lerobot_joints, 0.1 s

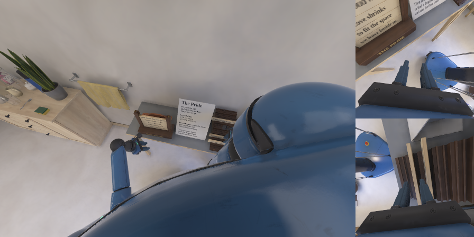R joints 70 -1 94 10 -99 61, 227 -512 115, 13 15 -98, 76 -65 0, 28. L joints -9 0 94 31 -87 103, 440 40 151, 3 -53 -85, -100 -5 0, 32. Torso joints 832. Base. Camera 92 -31 963, 47 -24 -85, -46 -89 0
{"right_j1.pos": 70.3, "right_j2.pos": -0.7, "right_j3.pos": 93.9, "right_j4.pos": 10.0, "right_j5.pos": -99.1, "right_j6.pos": 61.1, "right_grip.pos": 30, "left_j1.pos": -9.2, "left_j2.pos": 0.3, "left_j3.pos": 94.0, "left_j4.pos": 31.3, "left_j5.pos": -87.1, "left_j6.pos": 102.7, "left_grip.pos": 34, "t1.pos": 831.8, "forward.pos": 0.0, "left.pos": 0.0, "turn_left.pos": 0.0}

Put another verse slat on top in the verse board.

{"right_j1.pos": 70.2, "right_j2.pos": -0.6, "right_j3.pos": 92.6, "right_j4.pos": 9.9, "right_j5.pos": -97.8, "right_j6.pos": 61.0, "right_grip.pos": 30, "left_j1.pos": -9.2, "left_j2.pos": 0.3, "left_j3.pos": 94.0, "left_j4.pos": 31.3, "left_j5.pos": -87.1, "left_j6.pos": 102.7, "left_grip.pos": 34, "t1.pos": 831.7, "forward.pos": 0.0, "left.pos": 0.0, "turn_left.pos": 0.0}
